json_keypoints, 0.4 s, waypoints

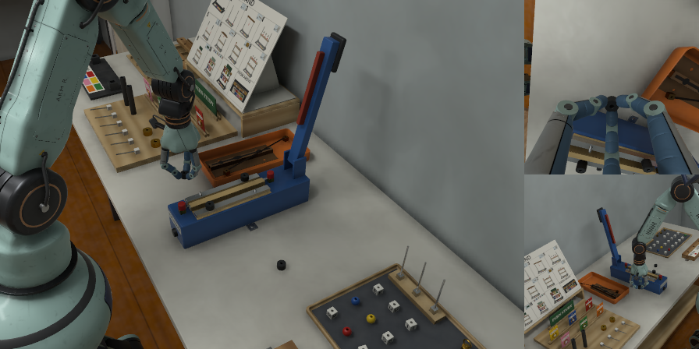R 333 188 85, 0 0 -100, 99 -11 0, 14, tips 0 -15 146, 14 8 146, -12 7 146. Base. Camera 13 -769 863, 39 68 -62, 87 -49 0
{"arm": {"points": [332.3, 187.7, 205.1, 315.9, 189.7, 85.1, 349.4, 185.9, 85.2], "thumb": [0.0, -15.1, 145.9], "index": [13.5, 8.0, 145.9], "middle": [-11.7, 7.4, 145.6]}, "base": [0.0, 0.0, 0.000]}

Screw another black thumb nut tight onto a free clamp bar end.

{"arm": {"points": [332.7, 177.0, 234.1, 325.4, 170.5, 114.1, 340.0, 184.3, 114.1], "thumb": [0.0, -5.7, 141.2], "index": [1.1, 0.8, 139.1], "middle": [0.7, 0.0, 138.2]}}
